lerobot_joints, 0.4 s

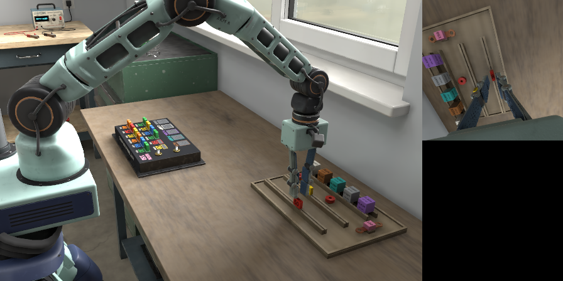R joints 24 49 18 83 -19 51 -89, 594 -123 79, 0 -1 -100, -100 1 0, 21. Torso joints 370. Base. Camera -14 -897 645, 38 83 -41, 91 -42 0
{"j1.pos": 23.7, "j2.pos": 49.2, "j3.pos": 18.3, "j4.pos": 83.0, "j5.pos": -19.0, "j6.pos": 50.6, "j7.pos": -89.0, "grip.pos": 15, "t1.pos": 370.0, "forward.pos": 0.0, "left.pos": 0.0, "turn_left.pos": 0.0}

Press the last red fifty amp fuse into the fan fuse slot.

{"j1.pos": 23.3, "j2.pos": 51.4, "j3.pos": 17.7, "j4.pos": 83.0, "j5.pos": -19.6, "j6.pos": 48.5, "j7.pos": -88.5, "grip.pos": 15, "t1.pos": 370.0, "forward.pos": 0.0, "left.pos": 0.0, "turn_left.pos": 0.0}
